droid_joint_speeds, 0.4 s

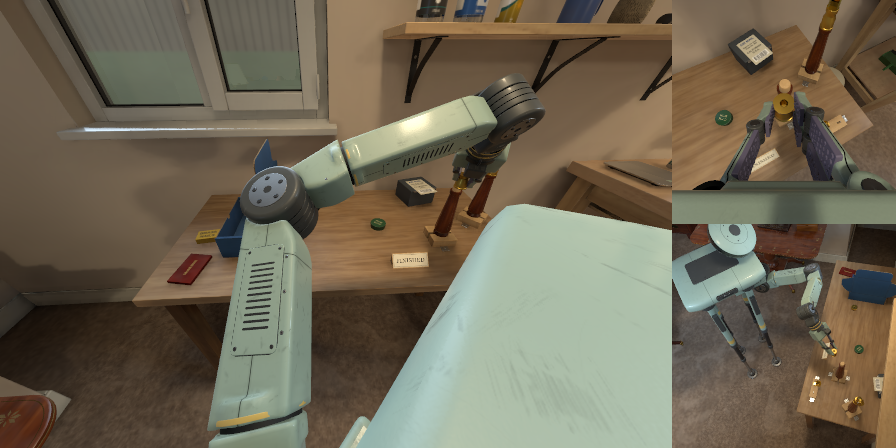R joints 38 110 71 88 106 83 -55, 314 -665 1028, 20 -67 -72, -96 -28 0, 23. Torso joints 528. Base. Camera 213 -65 1272, 53 -60 -61, -75 -66 0

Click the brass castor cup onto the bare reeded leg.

[0.17, -0.02, 0.10, -0.34, 0.04, -0.10, 0.18, 1.00, 0.000, 0.000, 0.000, 0.000]
